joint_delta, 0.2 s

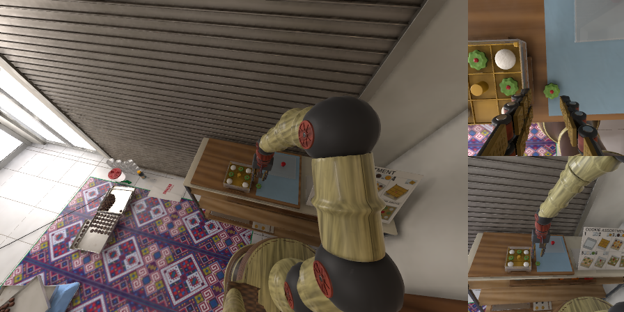R joints -17 10 37 104 0 29 22, 474 122 122, 0 1 -100, -9 -100 -1, 39. Torso joints 301. Base. Camera 34 182 945, 56 9 -82, 15 -99 -1

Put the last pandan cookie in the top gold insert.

R507521519497492467505500 B500500500
